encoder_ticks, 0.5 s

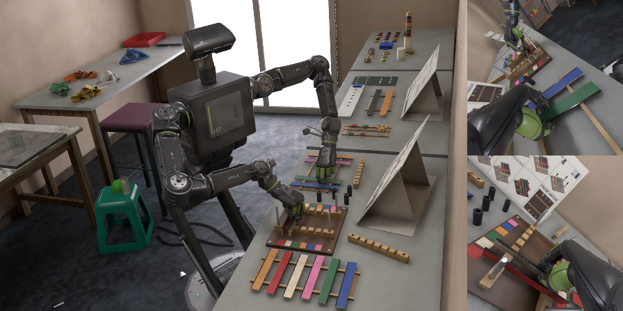R joints 66 29 -93 112 29 -62 63, 443 6 57, 6 3 -100, 85 52 7, 1, tips 14 37 124, 24 53 125, 6 52 126, -10 43 56, -22 42 51. L joints 20 90 -61 121 100 -24 -50, 291 305 18, 0 0 -100, -48 88 0, 25, tips 15 -27 124, 24 -66 125, 6 -67 126, -10 -40 61, -21 -39 56. Torso joints 420. Base. Camera 1526 -943 1051, -74 50 -45, 60 79 -13
2801,2380,990,3318,2376,1342,2770,1,14,37,124,24,53,125,6,52,126,-10,43,56,-22,42,51,2277,3074,1351,3426,3182,1771,1482,25,15,-27,124,24,-66,125,6,-67,126,-10,-40,61,-21,-39,56,420,0,0,2048

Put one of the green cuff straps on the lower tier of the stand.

2817,2382,1001,3331,2398,1327,2765,10,14,34,124,24,59,125,6,59,126,-10,43,59,-22,41,55,2310,3095,1394,3460,3154,1716,1583,10,16,-32,124,23,-63,125,6,-66,125,-10,-40,61,-21,-39,56,420,0,0,2048
